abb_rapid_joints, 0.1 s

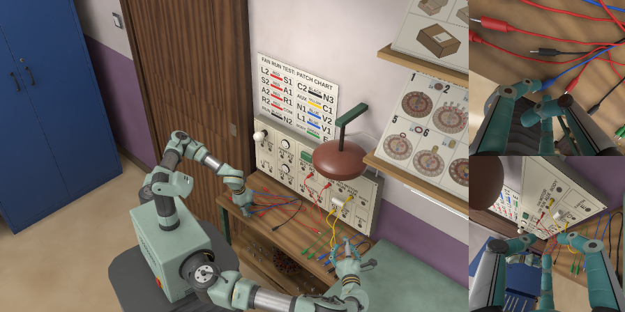R joints 102 57 -143 94 -105 -56 39, 579 -234 210, 55 84 0, 0 0 -100, 39, tips 0 -28 146, 24 14 146, -24 14 147. L joints 88 55 -112 118 -137 73 42, 473 266 27, 26 -4 -96, 95 -16 26, 28, tips 0 -28 103, 16 -9 147, -17 -9 147. Torso joints 352. Base. Camera -249 -1027 1551, 36 69 -63, 86 -51 -7
T_ROB_R: MoveAbsJ [102.1,57.1,-142.6,93.9,-104.5,-56.3,39.5], vmax, fine, tool0;
T_ROB_R: g_MoveTo 39.2;
T_ROB_R: Set_thumb [0.0,-27.6,146.3];
T_ROB_R: Set_index [24.4,13.6,146.5];
T_ROB_R: Set_middle [-23.7,13.6,146.8];
T_ROB_L: MoveAbsJ [88.0,54.9,-111.5,117.9,-137.4,73.4,41.6], vmax, fine, tool0;
T_ROB_L: g_MoveTo 28.2;
T_ROB_L: Set_thumb [0.0,-28.1,102.6];
T_ROB_L: Set_index [16.4,-9.3,146.7];
T_ROB_L: Set_middle [-16.9,-9.4,146.6];
Set_torso [351.9];
Set_base [0.0,0.0,0.0];

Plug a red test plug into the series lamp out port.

T_ROB_R: MoveAbsJ [102.1,57.1,-142.5,93.8,-104.5,-56.4,39.5], vmax, fine, tool0;
T_ROB_R: g_MoveTo 39.6;
T_ROB_R: Set_thumb [0.0,-27.7,146.3];
T_ROB_R: Set_index [24.1,13.9,146.2];
T_ROB_R: Set_middle [-23.7,13.0,146.2];
T_ROB_L: MoveAbsJ [88.9,49.1,-108.7,118.2,-139.8,82.6,55.5], vmax, fine, tool0;
T_ROB_L: g_MoveTo 28.7;
T_ROB_L: Set_thumb [0.0,-28.2,102.5];
T_ROB_L: Set_index [17.0,-9.9,146.7];
T_ROB_L: Set_middle [-17.5,-9.9,146.1];
